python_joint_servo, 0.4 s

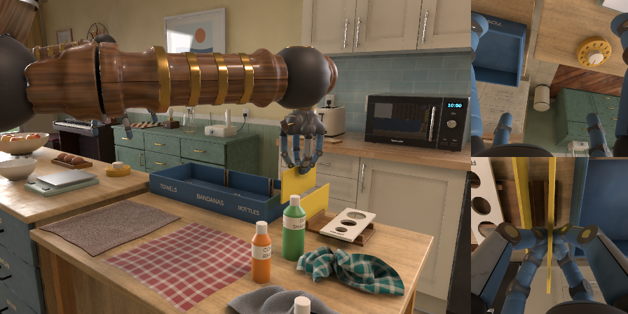R joints 36 91 -88 68 90 -92 -14, 846 -295 169, 0 0 -100, 70 71 0, 5, tips 0 -13 177, 12 2 177, 2 12 177, -11 -2 177. L joints 63 94 -78 114 85 -93 20, 680 350 269, 25 7 -97, -84 50 -18, 195, tips 0 110 179, 110 0 179, 0 -110 179, -110 0 179. Torso joints 316. Base. Camera -69 -758 437, 77 60 -23, 62 -79 0
right.servo_j([0.636, 1.581, -1.534, 1.180, 1.563, -1.603, -0.251])
right.gripper.move(0.005)
right.move_thumb(0.000, -0.013, 0.177)
right.move_index(0.012, 0.002, 0.177)
right.move_middle(0.002, 0.012, 0.177)
right.move_ring(-0.011, -0.002, 0.177)
left.servo_j([1.108, 1.644, -1.366, 1.982, 1.478, -1.616, 0.348])
left.gripper.move(0.195)
left.move_thumb(0.000, 0.110, 0.179)
left.move_index(0.110, 0.000, 0.179)
left.move_middle(0.000, -0.110, 0.179)
left.move_ring(-0.110, 0.000, 0.179)
torso.move(0.316)
base.move(0.000, 0.000, 0.000)

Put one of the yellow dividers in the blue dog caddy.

right.servo_j([0.583, 1.608, -1.527, 1.186, 1.585, -1.622, -0.190])
right.gripper.move(0.000)
right.move_thumb(0.001, 0.010, 0.161)
right.move_index(-0.021, -0.006, 0.152)
right.move_middle(-0.003, -0.021, 0.152)
right.move_ring(0.020, 0.006, 0.153)
left.servo_j([1.108, 1.643, -1.367, 1.981, 1.477, -1.615, 0.348])
